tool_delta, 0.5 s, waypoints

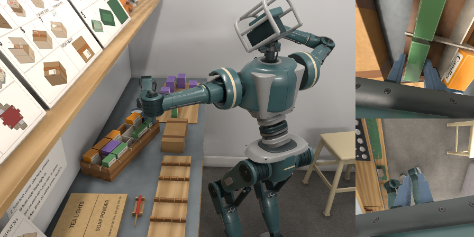R 491 693 1824, 1 100 1, 99 -1 15, 15. L -164 854 1490, 0 100 0, -91 0 42, 36. Base. Camera 943, -1 49 87, 100 3 0

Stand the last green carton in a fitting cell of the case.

R500500500 L448489465500500500503 B500500500
